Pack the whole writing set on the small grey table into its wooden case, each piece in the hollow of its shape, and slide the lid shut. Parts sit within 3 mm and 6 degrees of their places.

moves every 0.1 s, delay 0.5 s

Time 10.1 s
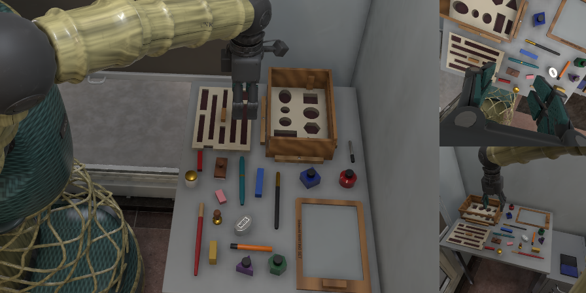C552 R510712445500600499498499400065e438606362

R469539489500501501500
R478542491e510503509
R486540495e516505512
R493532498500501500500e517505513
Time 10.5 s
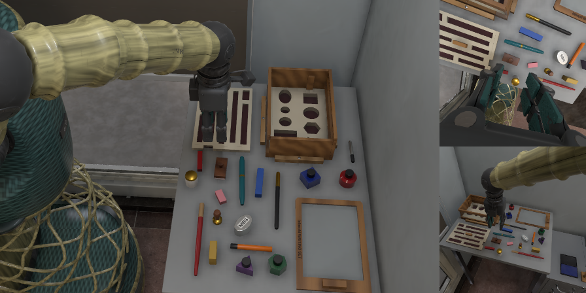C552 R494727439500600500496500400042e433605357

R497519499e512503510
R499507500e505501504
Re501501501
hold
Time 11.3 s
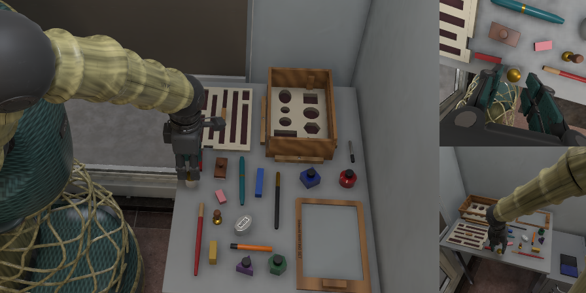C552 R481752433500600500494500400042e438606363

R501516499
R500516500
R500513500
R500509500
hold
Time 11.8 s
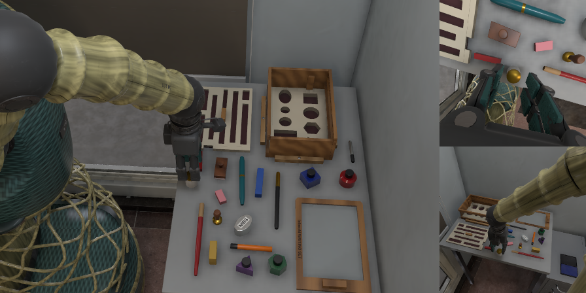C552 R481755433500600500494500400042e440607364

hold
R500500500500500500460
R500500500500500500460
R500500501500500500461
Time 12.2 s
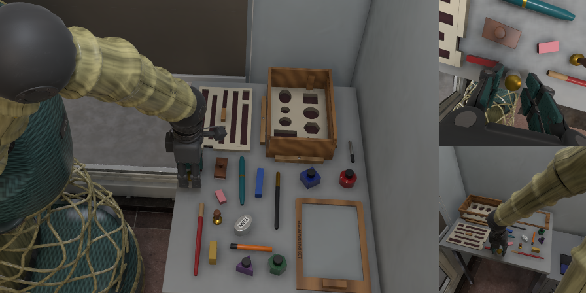C552 R481760433500600500495500400042e443608368

hold
hold
hold
hold
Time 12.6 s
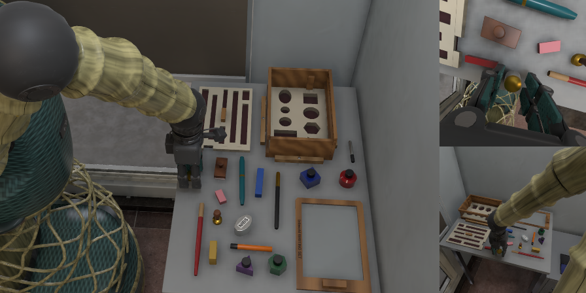C552 R481761433500600500494500400030e444608369

hold
R500491500
R500480500e487497485
R499466500e479495477
R502456502e473493476
R510454508e480495483
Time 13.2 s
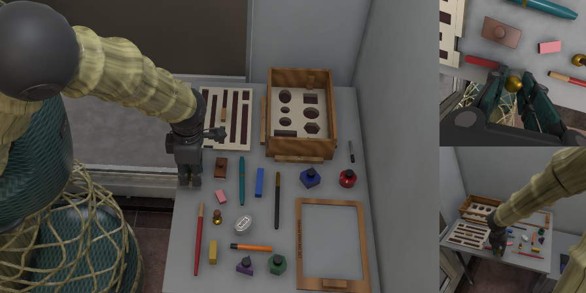C552 R481761433500600500494500400027e444608369

R520459515e492499494
R532473523e510503509
R540486528e524507521
R544494531e531509527
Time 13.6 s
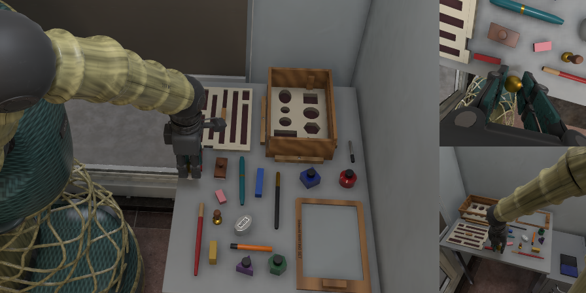C552 R481747433500600500494500400027e435605360

R544497531e531511528
R543498531500501499500e530512528
R543498531
R543498531
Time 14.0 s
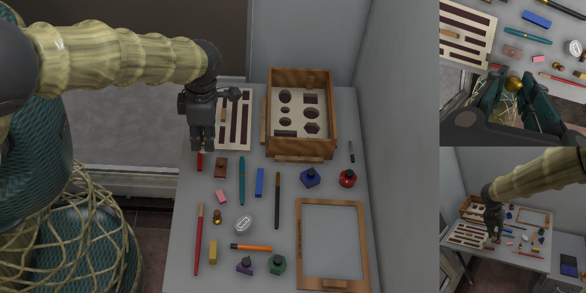C552 R491735441500600499494499400027e435605360

R543499530
R543499531e528519527
R543501530
R539512527
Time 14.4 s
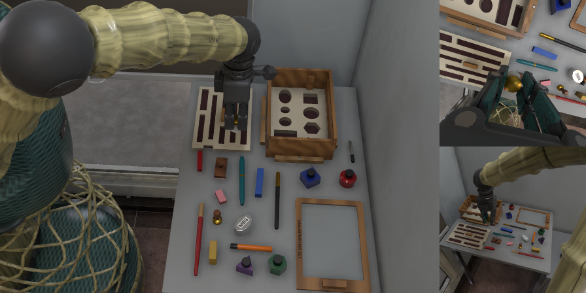C552 R512733457499600499494499400027e451611376

R532523523500501499500
R520534514e522522518
R509540506
R503536501
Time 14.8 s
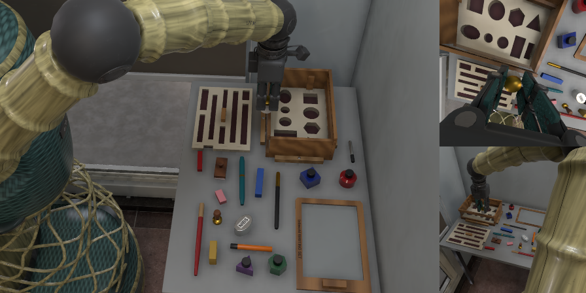C552 R529733469499600499494499400027e460617385

R500527500
R499514500
hold
hold
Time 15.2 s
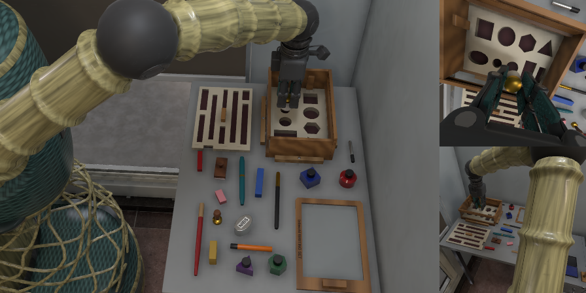C552 R540744477499600499493499400027e471627397

hold
R500503501
R499506501
R499508500
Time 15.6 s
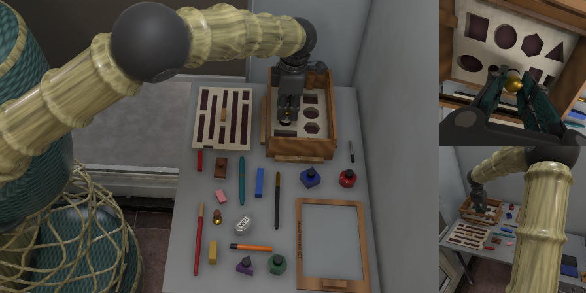C552 R540754478500600499493499400027e474631400

R500508500501500500500
R500509500
R500509500e505506499
R499506501
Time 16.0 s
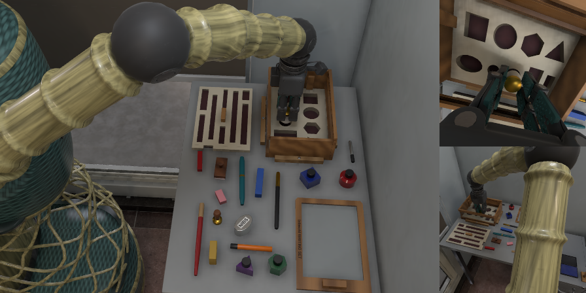C552 R540754478500600499493499400027e475631400

hold
hold
R500499500
R500500500500500500510
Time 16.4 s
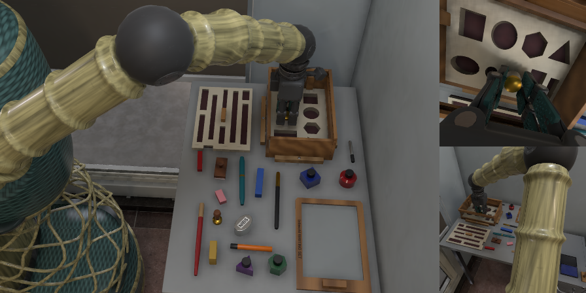C552 R540758477500600500493500400027e476633400

R500500500500500500506
hold
hold
hold
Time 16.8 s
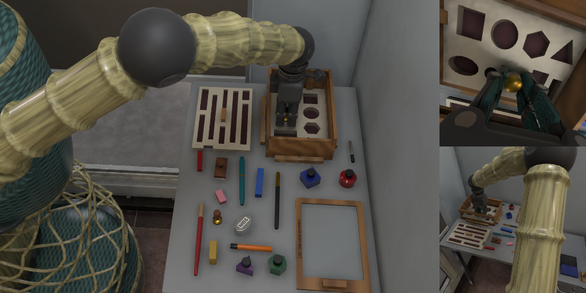C552 R540759478500600500493500400027e477634400

hold
R500491500
R500481500
R499468499
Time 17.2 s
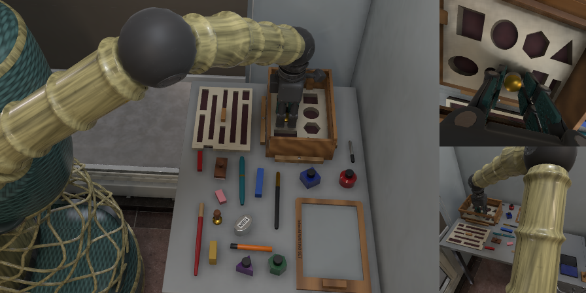C552 R540759478500600500493500400033e477634400

R498459495e486484488
R492459483e483482478
R486467471500499501523e479480470
R481480462e479482465
R479493457e479486463
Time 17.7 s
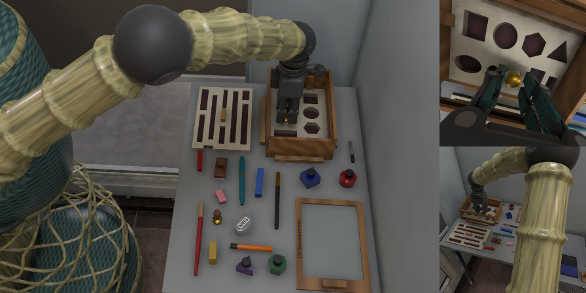C552 R540752477500600500493500400033e474630399

R478499454e479489462
R477500453499499500500e479491461
R477500454
R477501454
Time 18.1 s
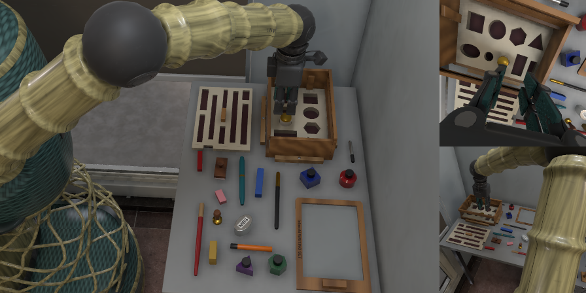C552 R535737466500600500494500400051e465622386

R478500454500499501500e476495462
R478500454e475498460
R478500454e474498462
R477499455e472499463
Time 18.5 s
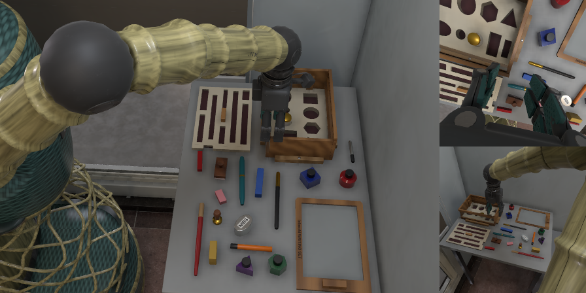C552 R527737448500600500494500400056e458618373

R477499454499499500500e470500463
R478500453e469502464
R478500454e468504464
R478501455e468506465
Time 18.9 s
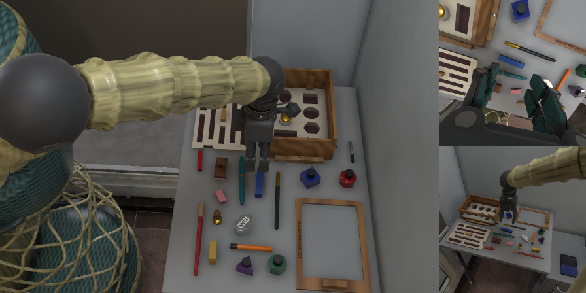C552 R516737425499600500495500400056e445616351

R479506456499499501500e471508468
R481513460e476510472
R486525470e490511481
R491534481e504510491
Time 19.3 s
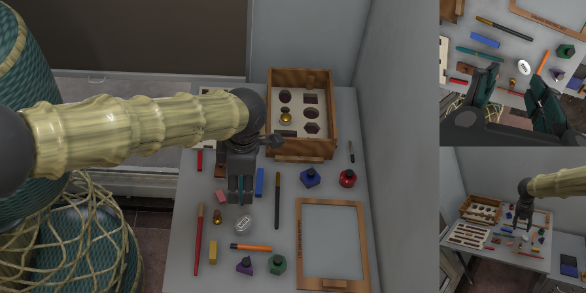C552 R507737404500600500496500400056e431617334

R497533492499500500500e513507499
R499524498
R499512500
hold
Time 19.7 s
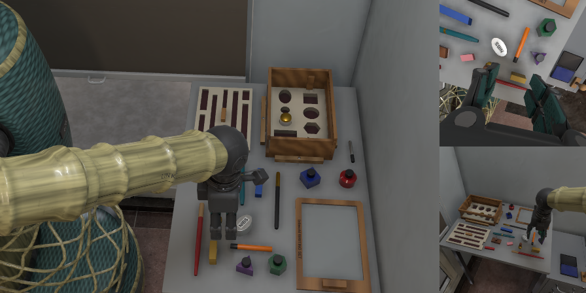C552 R500741388499600500497500400056e422620323

hold
hold
hold
hold
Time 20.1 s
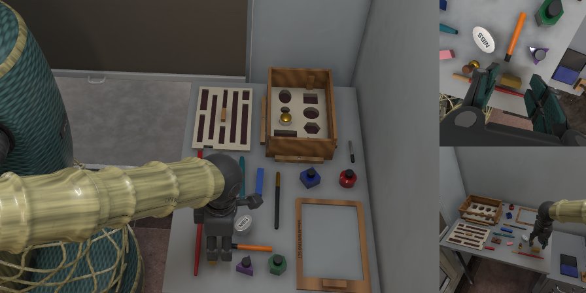C552 R498754384499600500497500400056e426624321

hold
R501500501
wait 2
R500499500
hold
R500504500
R499512499500502500500
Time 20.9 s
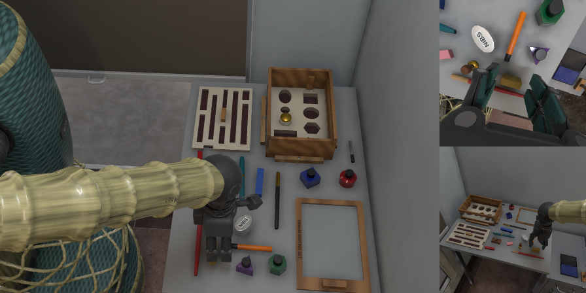C552 R498754384499600500497500400056e426624321

R499516499
R500514500
R500509501e506504500
hold
hold
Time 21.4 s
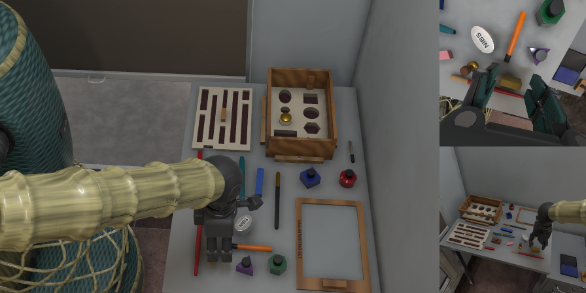C552 R498755384499600500497500400056e427624321

hold
R500500500500500500460
R500500500500500500460
R500500500500500500460
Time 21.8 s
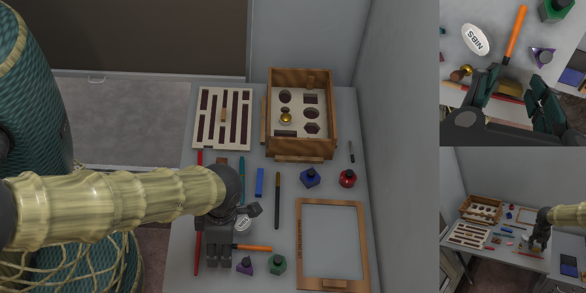C552 R498761384499600500496500400056e430625323

R500500501500500500490
R500500501500500500490
R500500500500500500490
hold
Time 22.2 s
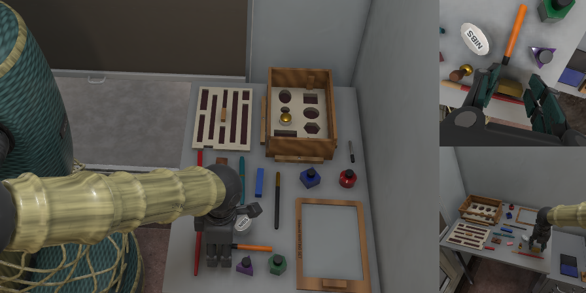C552 R498761384499600500496500400043e430625322

hold
hold
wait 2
R500491501
R501481503500499500500
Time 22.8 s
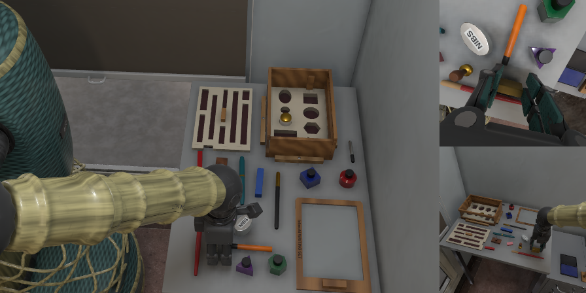C552 R498761384499600500496500400043e430625322

R504470509500495500500e490495499
R509465517500491501500e495496501
R513473523500487502500e508499506
R516485528500484501500e519502511
R518493531500482501500e525505513
R518495531501482501500
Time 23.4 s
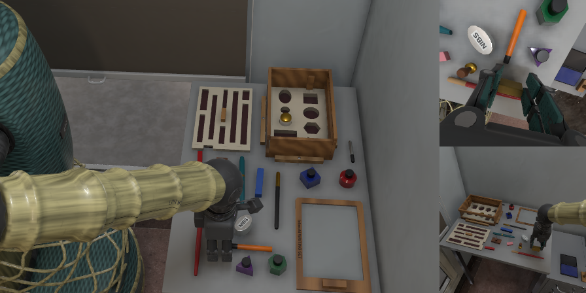C552 R499755385499600500497500400043e428624322

R517495530502483501500
R517494530502483501500
R517495531501482501500
R517495531501482501500e526509515
